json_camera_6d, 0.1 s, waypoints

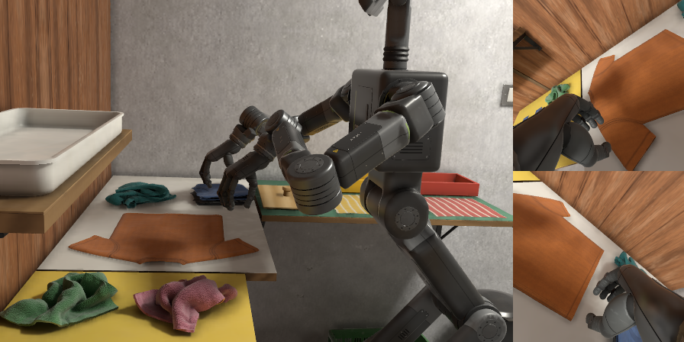R -119 38 1632, -5 98 20, -99 -3 -10, 32, tips 15 23 124, 21 70 125, 4 70 125, -12 71 122, -28 73 109. L -47 82 1352, -5 98 21, 96 -2 29, 32, tips 15 -23 124, 21 -69 125, 4 -71 125, -12 -71 122, -28 -73 109. Base. Camera 1283, 5 -98 -20
{"right": {"position": [-0.119, 0.038, 1.632], "rotation": [0.095, 0.205, -0.974, -0.994, -0.032, -0.104], "gripper": 0.032, "thumb": [0.015, 0.023, 0.124], "index": [0.021, 0.070, 0.125], "middle": [0.004, 0.070, 0.125], "ring": [-0.012, 0.071, 0.122], "little": [-0.028, 0.073, 0.109]}, "left": {"position": [-0.047, 0.082, 1.352], "rotation": [-0.285, -0.212, 0.935, 0.957, -0.016, 0.289], "gripper": 0.032, "thumb": [0.015, -0.023, 0.124], "index": [0.021, -0.069, 0.125], "middle": [0.004, -0.071, 0.125], "ring": [-0.012, -0.071, 0.122], "little": [-0.028, -0.073, 0.109]}, "base": [0.000, 0.000, 0.000]}

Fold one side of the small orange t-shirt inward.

{"right": {"position": [-0.121, 0.055, 1.630], "rotation": [0.087, 0.203, -0.975, -0.995, -0.028, -0.094], "gripper": 0.032, "thumb": [0.015, 0.023, 0.124], "index": [0.021, 0.070, 0.126], "middle": [0.004, 0.070, 0.125], "ring": [-0.012, 0.071, 0.122], "little": [-0.028, 0.073, 0.109]}, "left": {"position": [-0.043, 0.102, 1.362], "rotation": [-0.305, -0.208, 0.929, 0.951, -0.018, 0.308], "gripper": 0.032, "thumb": [0.015, -0.023, 0.124], "index": [0.021, -0.070, 0.126], "middle": [0.004, -0.070, 0.125], "ring": [-0.012, -0.071, 0.122], "little": [-0.027, -0.073, 0.109]}, "base": [0.000, 0.000, 0.000]}
